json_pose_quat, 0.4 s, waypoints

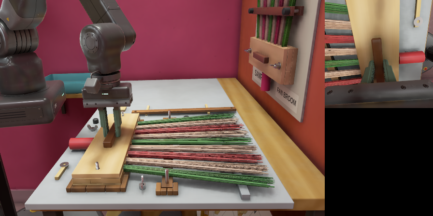R 365 -336 66, 0 0 -100, -98 19 0, 19. Base. Camera 406 -969 349, 13 93 -34, 99 -15 -4
{"arm": {"position": [0.365, -0.336, 0.066], "rotation": [0.001, -0.636, 0.771, -0.002], "gripper": 0.019}, "base": [0.000, 0.000, 0.000]}

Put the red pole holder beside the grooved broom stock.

{"arm": {"position": [0.365, -0.336, 0.065], "rotation": [0.002, -0.636, 0.771, -0.002], "gripper": 0.029}}
